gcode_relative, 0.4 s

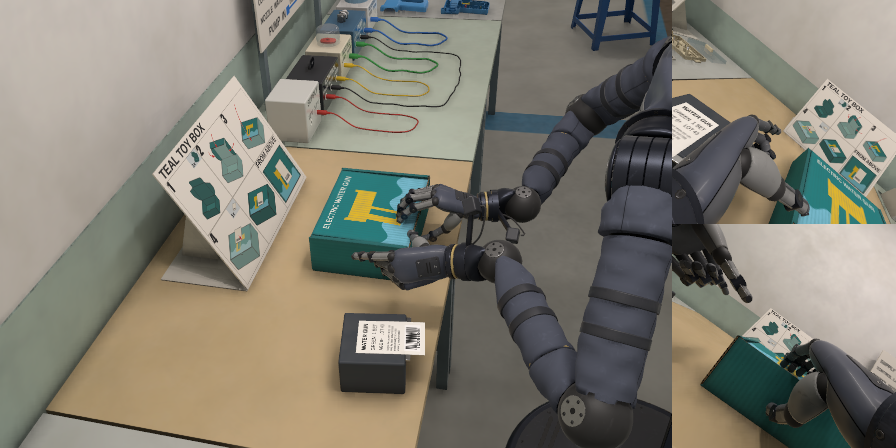R 498 56 66, 69 35 -63, 57 28 78, 56, tips 15 11 124, 21 82 125, 4 83 125, -13 83 121, -28 85 109. L 481 219 141, 81 -50 -31, -52 -85 0, 72, tips 15 12 123, 15 -106 124, 6 -43 76, -10 -40 67, -22 -39 61. Base. Camera 1 1152 966, 43 -68 -59, -87 -49 -6

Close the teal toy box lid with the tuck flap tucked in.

T1 G91 G1 X-2.5 Y-1.1 Z14.3 A0.0 B0.0 C0.0 S51.9
T2 G91 G1 X-7.2 Y4.9 Z-1.2 A3.4 B0.2 C0.5 S50.5
T2 M100 (thumb) 0.1 -13.5 1.3
T2 M100 (index) -0.3 18.5 2.1
